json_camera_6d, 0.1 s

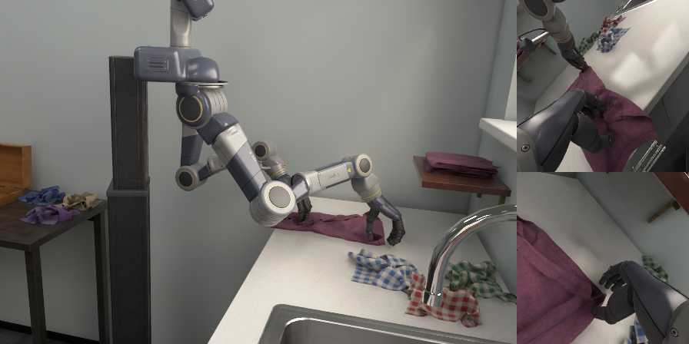R 358 192 1335, -12 96 25, 99 11 5, 42, tips 15 18 125, 21 75 125, 4 75 125, -13 76 122, -28 77 110. L 107 147 1473, 0 97 22, -83 -12 55, 43, tips 15 -17 124, 21 -76 126, 4 -76 126, -13 -76 122, -27 -79 109. Base. Camera 1442, 5 -97 -25
{"right": {"position": [0.358, 0.192, 1.335], "rotation": [-0.017, -0.256, 0.967, 0.993, 0.112, 0.047], "gripper": 0.042, "thumb": [0.015, 0.018, 0.125], "index": [0.021, 0.075, 0.125], "middle": [0.004, 0.075, 0.125], "ring": [-0.013, 0.076, 0.122], "little": [-0.028, 0.077, 0.110]}, "left": {"position": [0.107, 0.147, 1.473], "rotation": [-0.564, 0.188, -0.804, -0.826, -0.123, 0.551], "gripper": 0.043, "thumb": [0.015, -0.017, 0.124], "index": [0.021, -0.076, 0.126], "middle": [0.004, -0.076, 0.126], "ring": [-0.013, -0.076, 0.122], "little": [-0.027, -0.079, 0.109]}, "base": [0.000, 0.000, 0.000]}

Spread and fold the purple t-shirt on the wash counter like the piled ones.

{"right": {"position": [0.361, 0.192, 1.333], "rotation": [-0.017, -0.256, 0.967, 0.995, 0.094, 0.043], "gripper": 0.042, "thumb": [0.015, 0.018, 0.124], "index": [0.021, 0.076, 0.125], "middle": [0.004, 0.075, 0.125], "ring": [-0.012, 0.075, 0.122], "little": [-0.027, 0.077, 0.109]}, "left": {"position": [0.106, 0.150, 1.474], "rotation": [-0.566, 0.187, -0.803, -0.825, -0.132, 0.550], "gripper": 0.044, "thumb": [0.015, -0.017, 0.124], "index": [0.021, -0.077, 0.126], "middle": [0.003, -0.076, 0.126], "ring": [-0.013, -0.077, 0.122], "little": [-0.027, -0.079, 0.109]}, "base": [0.000, 0.000, 0.000]}
